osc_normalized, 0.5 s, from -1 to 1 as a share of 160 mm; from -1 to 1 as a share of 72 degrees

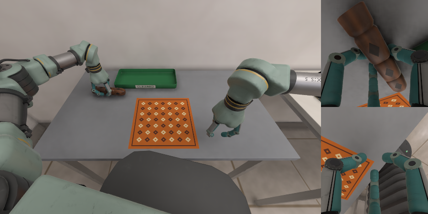R 393 -127 98, 0 0 -100, -97 -25 0, 34, tips 0 -25 147, 22 12 147, -22 12 147. L 553 457 20, 0 0 -100, 99 14 0, 32, tips 0 33 147, 14 -12 143, -15 -12 143. Camera 102 21 519, 64 16 -76, 24 -97 0

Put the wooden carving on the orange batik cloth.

[0.000, 0.000, 0.000, 0.000, 0.000, 0.000, 0.52, 0.000, 0.000, 0.000, 0.000, 0.000, 0.000, 0.000, 0.000, 0.000, -0.098, -0.180, 0.339, 0.003, 0.009, 0.007, 0.77, 0.000, 0.000, 0.000, 0.013, 0.002, 0.000, -0.008, 0.002, 0.001]
